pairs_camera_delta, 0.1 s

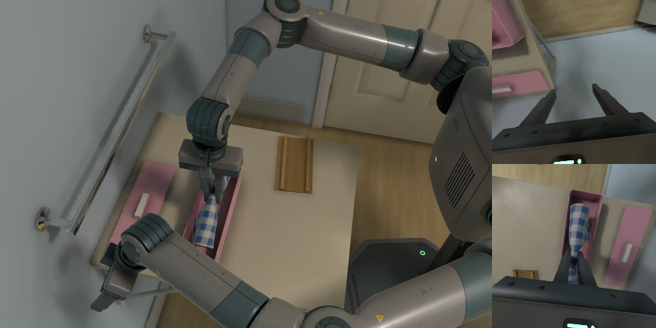R -76 76 1151, -1 62 78, -98 -17 11, 17. L -289 249 1030, -47 47 75, -21 76 -61, 92. Base. Camera 1057, 2 -63 -78

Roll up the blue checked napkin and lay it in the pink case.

R: position x=+5 y=-20 z=+15 grip=-5 | L: position x=+0 y=+0 z=+0
